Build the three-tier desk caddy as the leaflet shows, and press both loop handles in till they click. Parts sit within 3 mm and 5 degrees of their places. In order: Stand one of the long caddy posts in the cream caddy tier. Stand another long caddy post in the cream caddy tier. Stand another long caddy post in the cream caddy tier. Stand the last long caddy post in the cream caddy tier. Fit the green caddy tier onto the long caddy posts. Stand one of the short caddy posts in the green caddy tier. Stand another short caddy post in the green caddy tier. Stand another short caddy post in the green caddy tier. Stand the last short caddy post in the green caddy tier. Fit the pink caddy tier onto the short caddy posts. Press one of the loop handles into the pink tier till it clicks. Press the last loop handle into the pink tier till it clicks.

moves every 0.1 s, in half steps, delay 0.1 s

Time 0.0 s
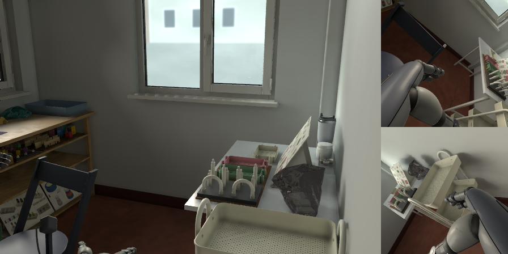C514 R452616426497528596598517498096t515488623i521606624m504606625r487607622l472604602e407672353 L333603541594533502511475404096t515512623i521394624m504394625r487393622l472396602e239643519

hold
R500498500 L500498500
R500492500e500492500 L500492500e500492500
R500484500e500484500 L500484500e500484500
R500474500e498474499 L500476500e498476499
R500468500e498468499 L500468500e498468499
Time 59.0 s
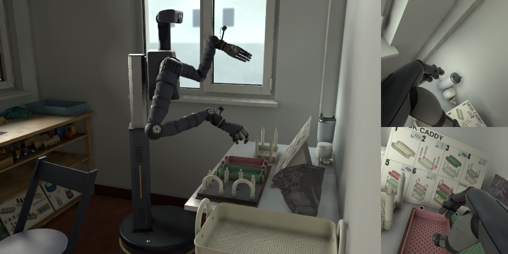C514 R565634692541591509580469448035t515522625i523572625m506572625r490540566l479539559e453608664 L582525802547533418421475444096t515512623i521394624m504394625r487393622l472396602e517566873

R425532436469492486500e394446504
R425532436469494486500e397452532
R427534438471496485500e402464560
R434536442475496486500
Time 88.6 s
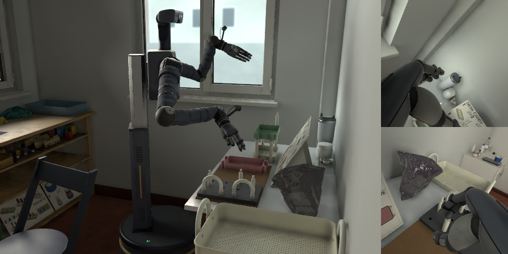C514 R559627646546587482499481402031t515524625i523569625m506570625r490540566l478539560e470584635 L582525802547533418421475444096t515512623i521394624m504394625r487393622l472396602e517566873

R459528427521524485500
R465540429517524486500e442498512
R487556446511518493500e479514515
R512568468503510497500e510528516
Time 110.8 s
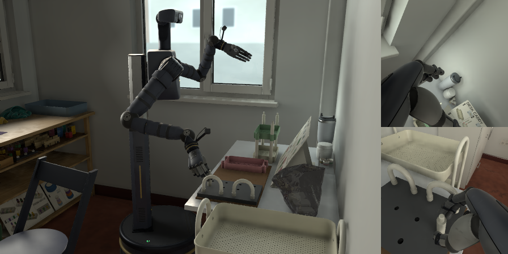C514 R521653624553584491483500402030t515524624i524569626m506570625r490540566l478539560e424599678 L582525802548533418421475444096t515512623i521394624m504394625r487393622l472396602e517565873

Rt500505500i499496499
Rt500505500i499496499m499496499
Rt500506500i499496499m499496499
Rt500506500i499496499m499496499
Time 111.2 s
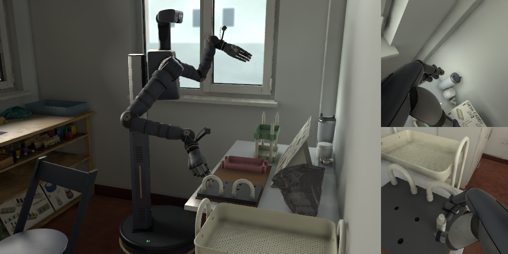C514 R521653623553584491483500402021t515530624i522565625m505566624r490540566l478539560e424599678 L582525802548533418421475444096t515512623i521394624m504394625r487393622l472396602e517565873

Rt501506499i500496499m499496498
Rt501508498i500496498m500496498
Rt500508498i500496499m500496498
Rm500496499
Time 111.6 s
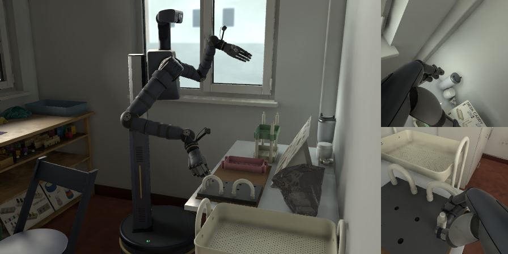C514 R521653624553584491483500402012t516534624i522562624m504560622r490540566l478539560e424599678 L582525802548533418421475444096t515512623i521394624m504394625r487393622l472396602e517565873

Rt499508498m500496498
hold
R500496500
R500482500
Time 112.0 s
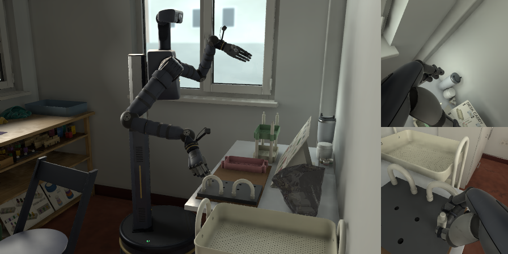C514 R521653624553584491483500402012t515535624i522562624m504560622r490540566l478539560e424599678 L582525802548533418421475444096t515512623i521394624m504394625r487393622l472396602e517565873

R501464502
R514448517500494500500
R529438536500488500500e499488477
R545440551500484500500e509494471
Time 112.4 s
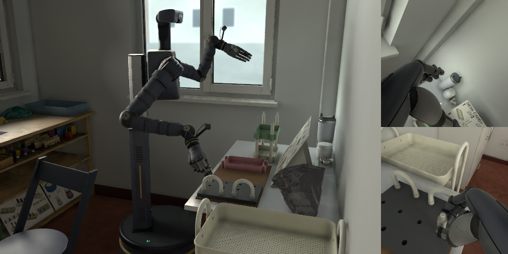C514 R522646625554584492484500401012t515535624i522562624m504560622r490540566l478539560e423598677 L582525802548533418421475444096t515512623i521394624m504394625r487393622l472396602e517565873

R559448562500480500500e524506470
R574456560500476500500e544516463
R584462553500476500500e561520458
R587466551500476500500e570520456
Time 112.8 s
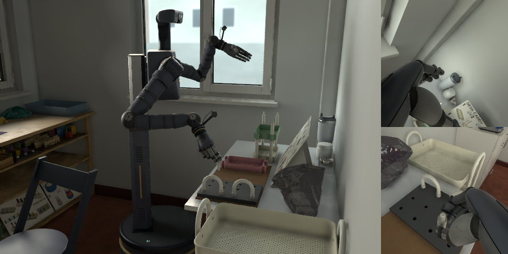C514 R534634637554584499498500400012t515535624i522562624m504560622r490540566l478539560e428599670 L582525802548533418421475444096t515512623i521394624m504394625r487393622l472396602e517566873

R585466557500476500500e575520460
R582466562500476500500e577520465
R577466565500476500500e580518470
R571468569502476501500e578516476
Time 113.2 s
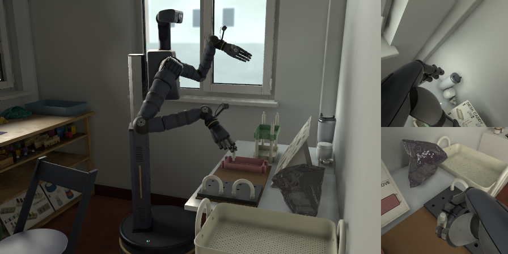C514 R553627650553584508516500401012t515535624i522562624m504560622r490540566l478539560e444603662 L582525802548533418421475444096t515512623i521394624m504394625r487393622l472396602e517565873

R567466575502476501500e581514481
R564466580500474500500e581512487
R559468582500474500500e581512495
R551468586500476500500e579512503
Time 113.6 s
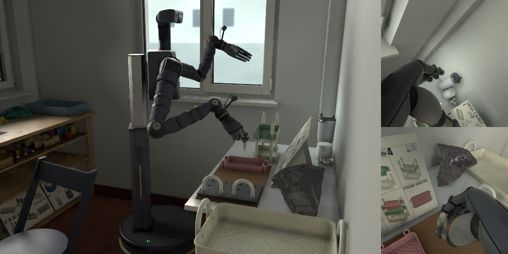C514 R567620666550584518534500406012t515535624i522562624m504560622r490540566l478539560e462607657 L582525802548533418421475444096t515512623i521394624m504394625r487393622l472396602e517565873

R546468589501476498500e578512511
R539468593502476499500e574512518
R534470596502476501500e572510524
R529470598500476500500
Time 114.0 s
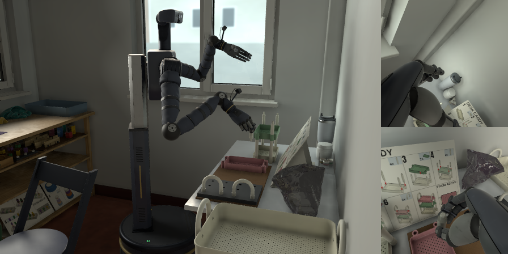C514 R577613686547584527550500413012t515535624i522562624m504560622r490540566l478539560e479609660 L582525802548533418421475444096t515512623i521394624m504394625r487393622l472396602e517566873

R529472597500476500500
R542474590502476501500
R552478578502476501500
R545490557501480498500
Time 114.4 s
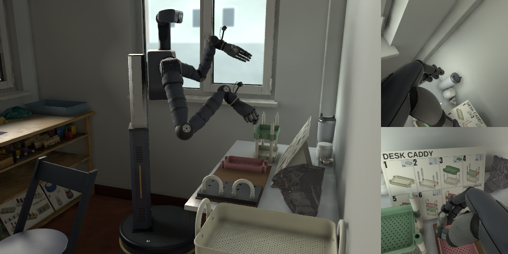C514 R585607706541584534564500423012t515535624i522562624m504560622r490540566l478539560e495611668 L582525802548533418421475444096t515512623i521394624m504394625r487393622l472396602e517565873

R531500536501488498500
R513502519
R503500505500498500500
hold
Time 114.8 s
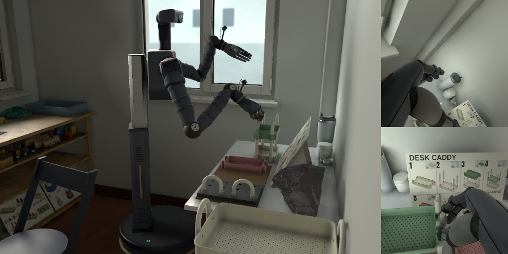C514 R592606716538584538571500430012t515535624i522562624m504560622r490540566l478539560e503611673 L582525802548533418421475444096t515512623i521394624m504394625r487393622l472396602e517565873

hold
hold
R500500500
R499506502e498498493
R498518501498500499500
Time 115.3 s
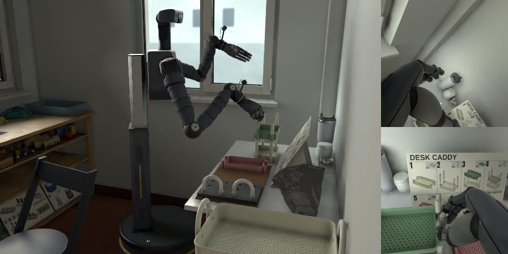C514 R592606716537584538572500430012t515535624i522562624m504560622r490540566l478539560e503611673 L582525802548533418421475444096t515512623i521394624m504394625r487393622l472396602e517565873

R498530501496500501500
R498538501496500501500
R499536502
R499530502
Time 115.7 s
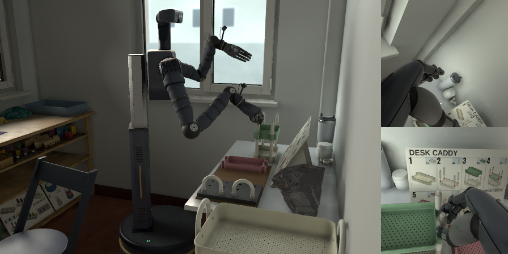C514 R592612716537585536572498430012t515535624i522562624m504560622r490540566l478539560e500611672 L582525802548533418421475444096t515512623i521394624m504394625r487393622l472396602e517565873

R498520499
hold
R500502500
hold
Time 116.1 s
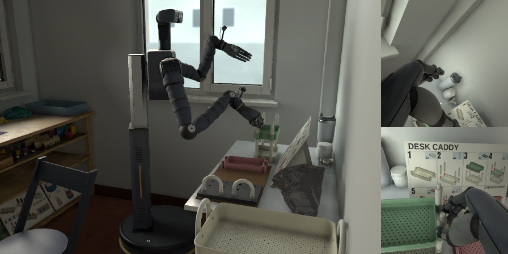C514 R591616716537585536572498430012t515535624i522562624m504560622r490540566l478539560e498612672 L582525802548533418421475444096t515512623i521394624m504394625r487393622l472396602e517565873

hold
R500500500t500504499i500498499m500498499
Rt500501500i500501500m500500501
R500498500t500498500i500502500m500502500
R500494500t500497500i500503500m500503500
R500478500t500496500i500503500m500504500
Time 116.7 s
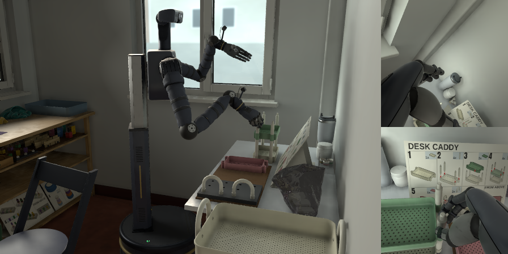C514 R591616716537585536572498430014t515534625i522564624m504561622r490540566l478539560e498612672 L582525802548533418421475444096t515512623i521394624m504394625r487393622l472396602e517565873

R502458499t500489500i500508501m500509502
R513434500i501506501m501508502e549484504
R524420503m502505502e568476510
R536420505498500501500m502502501
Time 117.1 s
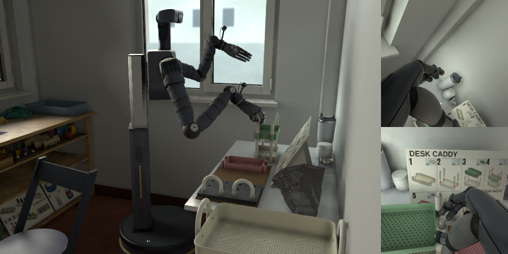C514 R592608716537585536572498430031t514524625i523570625m504569624r490540566l478539560e503611672 L582525802548533418421475444096t515512623i521394624m504394625r487393622l472396602e517565873

R539430503496498501500
R518462497490494499500m501501501
R488496490482490497500i500501500
R457530485472488496500t501500500
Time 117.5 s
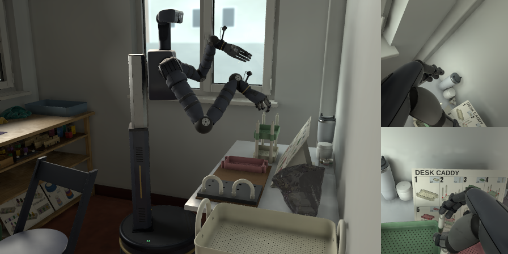C514 R599594716536587534573496432034t514522624i523571625m506571625r490540566l478539560e516605675 L582525802548533418421475444096t515512623i521394624m504394625r487393622l472396602e517565873

R435554480468486495500
R425568479467486492500e415506435
R423574479469488493500e409498433
R423576479469490491500
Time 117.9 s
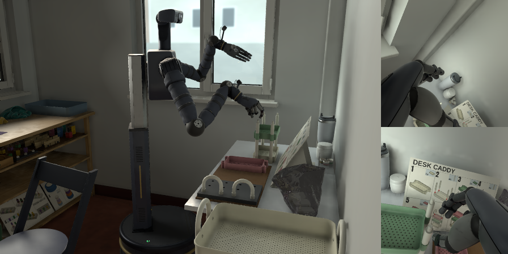C514 R587604712538591517578478442035t515522624i523572625m506572626r490540566l478539560e503606664 L582525802548533418421475444096t515512623i521394624m504394625r487393622l472396602e517566873

R422576481471490491500
R422578481471490491500
R422578481472492489500e420480461
R425580479472494488500e428478468
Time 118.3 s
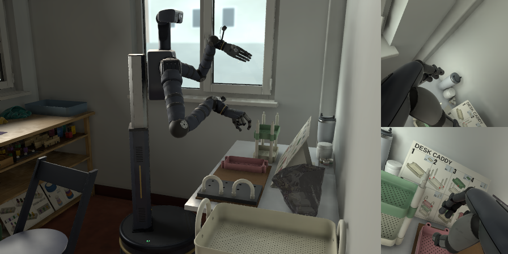C514 R570621707543590500580461455035t515522624i523572625m506572626r490540566l478539560e484604653 L582525802547533418421475444096t515512623i521394624m504394625r487393622l472396602e517566873

R427580480475494486500e434482478
R428580483477494487500e439486488
R432576484479496487500e451492496
R450562487484498491500
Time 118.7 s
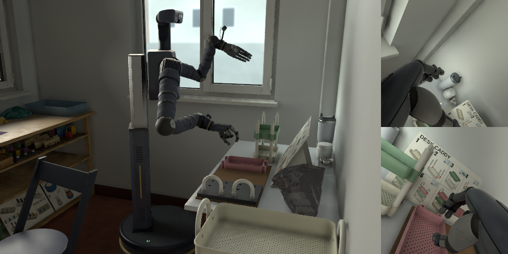C514 R554638702552584485578446468035t515522624i523572625m506572626r490540566l478539560e469600648 L582525802548533418421475444096t515512623i521394624m504394625r487393622l472396602e517566873

R471544493492498493500
R489524497
R496508499498500499500
hold
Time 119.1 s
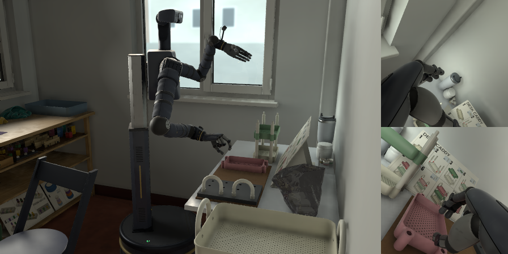C514 R547648700557580480575440473035t515522624i523572625m506572626r490540566l478539560e464600649 L582525802548533418421475444096t515512623i521394624m504394625r487393622l472396602e517566873

R500500500
R500502500t500504500i500497500m500495500
R502514499t500505500i500496500
R504530499502500501500t500505500i500496500m500495500
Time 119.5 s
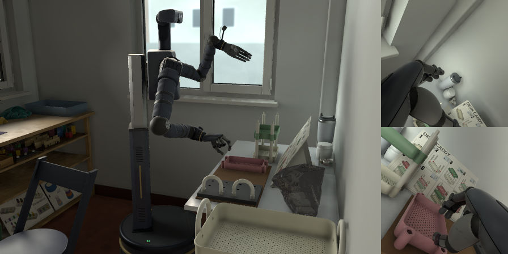C514 R547648700557580479575440473031t515524624i523571625m506569626r490540566l478539560e464600649 L582525802548533418421475444096t515512623i521394624m504394625r487393622l472396602e517566873

R504548499i500496500
R504558499t500505499i500498500m500497499r500500499l501500499
R502552499t500501500i500498500m500499500r499500500l501500500
R502538499
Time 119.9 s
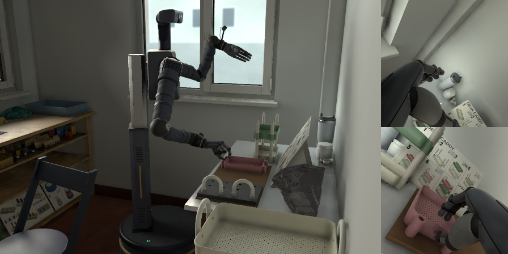C514 R548659700557580480575440473022t515529624i523566625m506565625r490540566l479539559e464603652 L582525802548533418421475444096t515512623i521394624m504394625r487393622l472396602e517566873

R501522498m500501500
hold
R500500500r501500500
hold
hold
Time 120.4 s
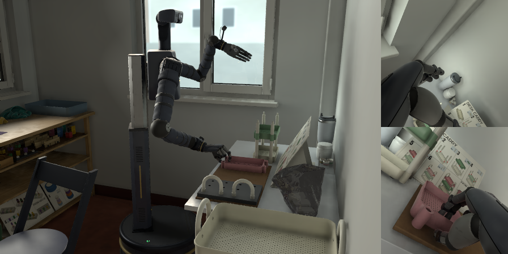C514 R548663700557580480575440473022t515528624i523566625m506566625r490540566l479539560e464604654 L582525802548533418421475444096t515512623i521394624m504394625r487393622l472396602e517565873

hold
Rt501514499i498493500m498491498
Rt503521495i498489496m498489495
Rt503521494i498489496m499489495
Rt504523490i499489496m500490494
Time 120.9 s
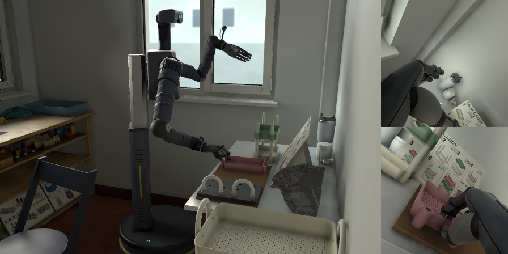C514 R548663700557580480575440473003t517540623i522558623m504558623r490540566l479539560e464604654 L582525802548533418421475444096t515512623i521394624m504394625r487393622l472396602e517566873

Rt504525487i499489495m500490494
Rt503525486
Rt503523487
Rt503522488
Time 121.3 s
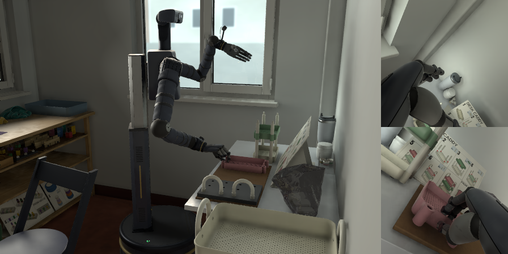C514 R548663700556580480575440473000t517544621i521558623m504558622r490540566l479539560e464604654 L582525802548533418421475444096t515512623i521394624m504394625r487393622l472396602e517566873

Rt503521489
hold
hold
R500494500
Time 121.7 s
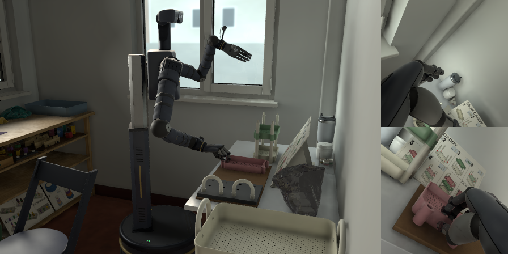C514 R548663700556580480575440473000t517544621i521558623m504558622r490540566l479539560e464604654 L582525802548533418421475444096t515512623i521394624m504394625r487393622l472396602e517566873

R500486500
R500472500
R501458498e506486481
R502440492
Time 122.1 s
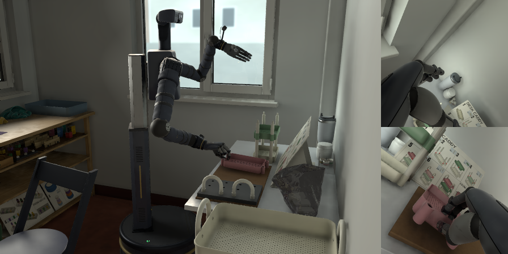C514 R548659700556580480576440473000t518544621i521559623m504558622r490540566l479539560e464603653 L582525802548533418421475444096t515512623i521394624m504394625r487393622l472396602e517566873

R506424487498498499500
R510414482498492499500
R517410478498488499500
R525410478496480499500e536426436
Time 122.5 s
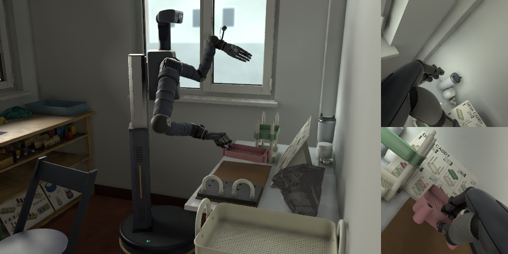C514 R550642697556581482577441476000t518544621i521559623m504558622r490540566l479539560e465596645 L582525802548533418421475444096t515512623i521394624m504394625r487393622l472396602e517566873

R535412481494474498500e547410433
R548414481494470500500
R559420478492466500500
R568424476492466498500
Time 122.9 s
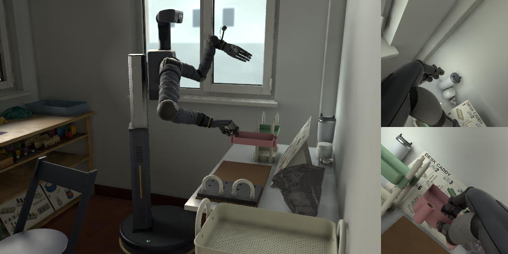C514 R559624693558581490580441494000t518544621i521559623m504558622r490540566l479539560e475578631 L582525802548533418421475444096t515512623i521394624m504394625r487393622l472396602e517565873

R572426476492466498500
R571424478492466498500
R568424481493464496500
R562426489495462496500
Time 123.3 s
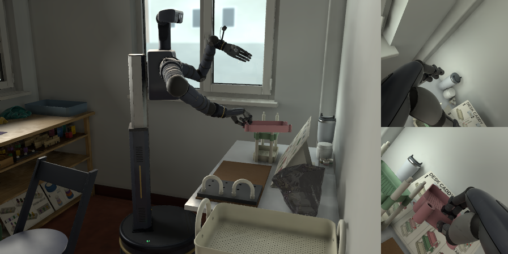C514 R574608688560580501578441519000t518544621i521559623m504558622r490540566l479539560e486550623 L582525802548533418421475444096t515512623i521394624m504394625r487393622l472396602e517566873

R556428496497462497500
R547428504499462498500
R539434510499464498500
R524452509501474498500
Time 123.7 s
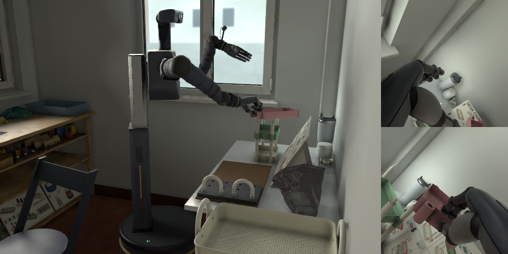C514 R585592688559579516569441541000t518544621i521559623m504558622r490540566l479539560e490529624 L582525802548533418421475444096t515512623i521394624m504394625r487393622l472396602e517565873

R513472506501484498500
R508482507501490498500
R508482509502490499500
R508480509502490499500
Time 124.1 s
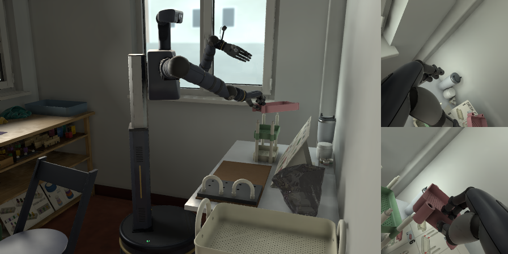C514 R588587690556579523563441549000t518544621i521559623m504558622r490540566l479539560e488530623 L582525802548533418421475444096t515512623i521394624m504394625r487393622l472396602e517565873

R507478506502490499500
R506482508501490498500e493538496 Le498500499
R507486506500492500500e497536497 Le501500498
R507488506500494500500e502524501
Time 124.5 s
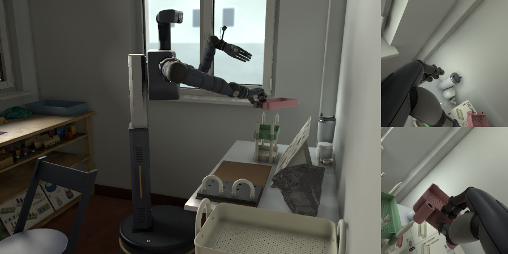C514 R590583691554579528560440554000t518544621i521559623m504558622r490540566l479539560e486536623 L582525802548533418421475444096t515512623i521394624m504394625r487393622l472396602e517565873

R505484510502492499500e504514499
R502486513502490499500e506510502
R502482513501492498500e508506502
R503484511501492498500e508506502
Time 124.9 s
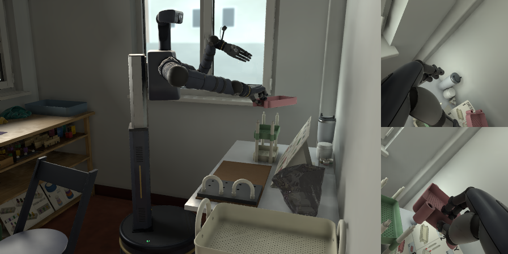C514 R590581693552579531557440557000t518544621i521559623m504558622r490540566l479539560e487539623 L582525802548533418421475444096t515512623i521394624m504394625r487393622l472396602e517566873

R503484509502492499500
R503486509502492501500
R503486509500494500500
R503486509501492498500
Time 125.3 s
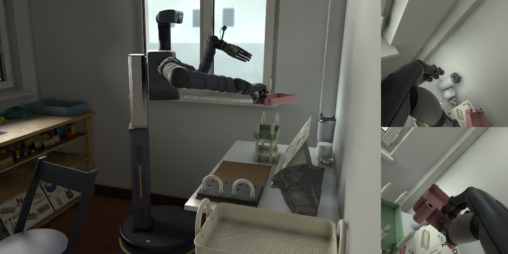C514 R591578695550580535554441560000t518544621i521559623m504558622r490540566l479539560e488540623 L582525802548533418421475444096t515512623i521394624m504394625r487393622l472396602e517566873

R501476523502484501500
R501464540504472501500e533512508 Le500498500
R504462549503464503500
R508464557503458503500
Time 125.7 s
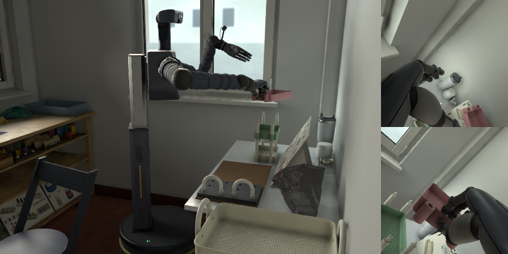C514 R591573700544580542546441566000t518544621i521559623m504558622r490540566l479539560e491543623 L582525802548533418421475444096t515512623i521394624m504394625r487393622l472396602e517566873

R519484549503460503500
R531506536503464503500
R537528530503468503500
R539550522503472503500
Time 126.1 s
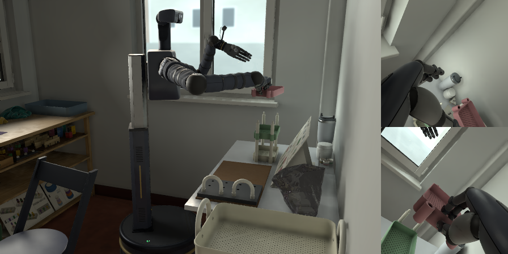C514 R595572711527580553526441576000t518544621i521559623m504558622r490540566l479539560e507549629 L582525802548533418421475444096t515512623i521394624m504394625r487393622l472396602e517566873

R533568516501478502500
R524576511500484500500
R512570508
R505556504502496501500
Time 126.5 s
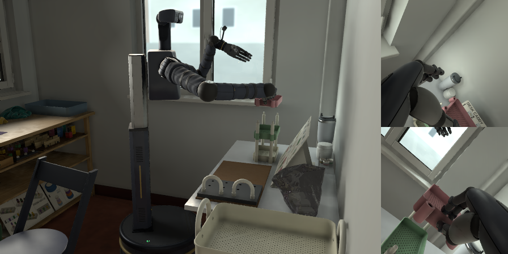C514 R602587714517580557516441579000t518544621i521559623m504558622r490540566l479539560e519558637 L582525802548533418421475444096t515512623i521394624m504394625r487393622l472396602e517566873

R502536501
R500520500501500498500
R500508500
hold
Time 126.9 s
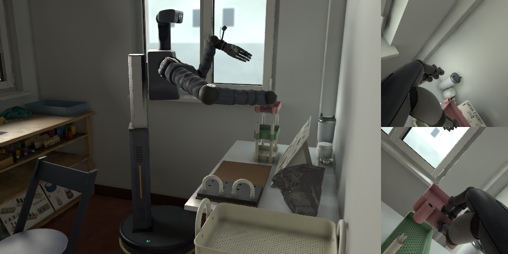C514 R602594714517580557515440579000t518544621i521559623m504558622r490540566l479539560e521562639 L582525802548533418421475444096t515512623i521394624m504394625r487393622l472396602e517566873

hold
R500502500
R500506500
R500514500502498499500
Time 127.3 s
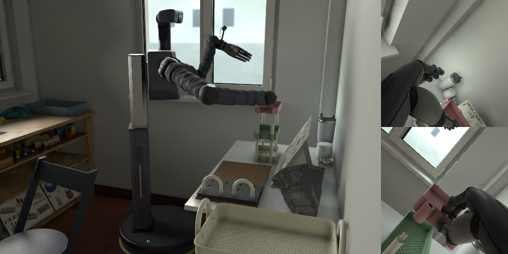C514 R602595714517580557515440579000t518544621i521559623m504558622r490540566l479539560e521562639 L582525802548533418421475444096t515512623i521394624m504394625r487393622l472396602e517566873

R498518499
R498520499501498498500
R501520498501498496500
R501516498
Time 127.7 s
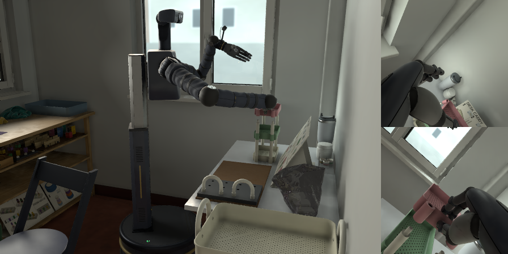C514 R602599714517580558513440579000t518544621i521559623m504558622r490540566l479539560e521564640 L582525802548533418421475444096t515512623i521394624m504394625r487393622l472396602e517566873

R500510500
hold
hold
hold
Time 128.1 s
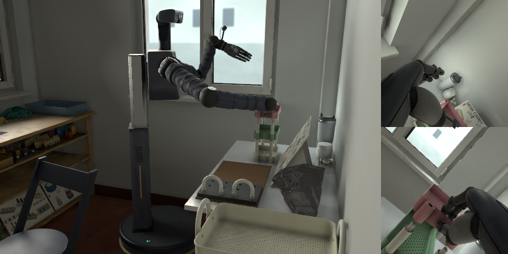C514 R602601714517579558512440579000t518544621i521559623m504558622r490540566l479539560e521565641 L582525802548533418421475444096t515512623i521394624m504394625r487393622l472396602e517566873

R498508499
R499518498501502498500
R499522498
R500520500
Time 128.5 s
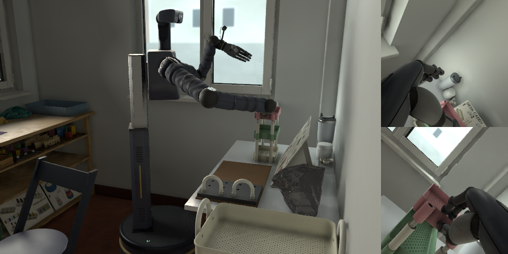C514 R602604714518580558513440579000t518544621i521559623m504558622r490540566l479539560e521566641 L582525802548533418421475444096t515512623i521394624m504394625r487393622l472396602e517566873

R499518502
R498516501
R498508499
hold
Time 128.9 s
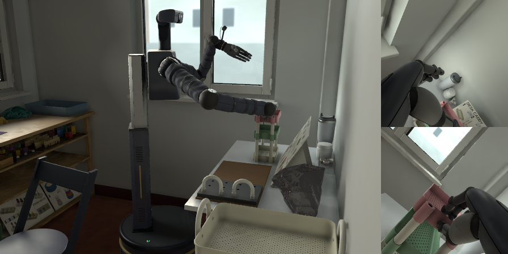C514 R602607714518579558513440579000t518544621i521559623m504558622r490540566l479539560e521568642 L582525802548533418421475444096t515512623i521394624m504394625r487393622l472396602e517566873

R500500500
hold
hold
R500500500500500500500t501515493i499491497m501493497
R500498500t500504498i500497499m500498499
